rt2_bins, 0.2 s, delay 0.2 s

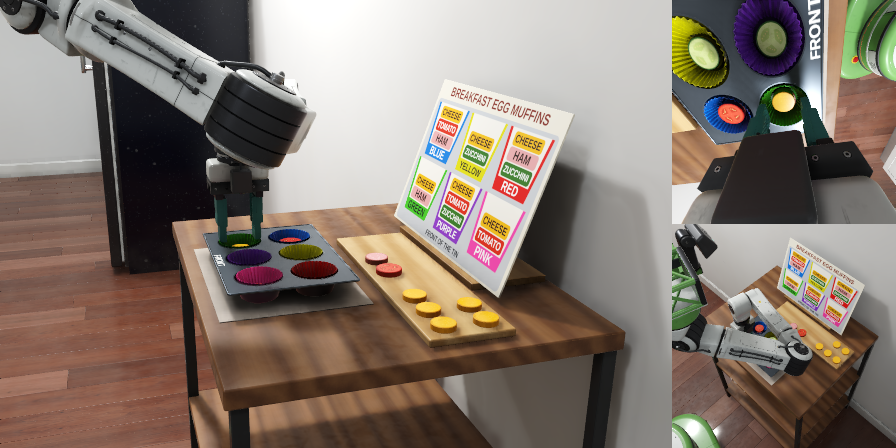R 555 135 51, 0 0 -100, -96 -28 0, 46. Base. Camera 699 -1043 442, 1 95 -31, 100 -1 0

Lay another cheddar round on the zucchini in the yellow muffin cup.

0 147 114 139 128 128 128 129 128 128 128
